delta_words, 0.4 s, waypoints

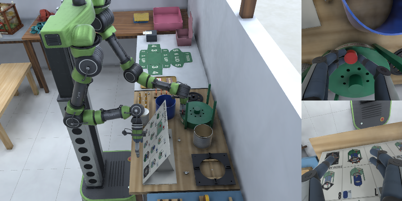R -112 1188 978, 0 100 0, 6 0 100, 87, tips 0 -53 146, 12 52 147, -12 52 147. L 178 1240 1337, 0 100 0, 21 0 98, 25, tips 0 21 146, 12 -21 147, -12 -21 147. Base. Camera 1327, -2 65 76, 100 4 0

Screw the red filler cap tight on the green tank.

R right 1 tipaway 0 open 1t500500500i500501500m500501500 L cw 26 close 17t500488495i500510497m500510497 B501500500
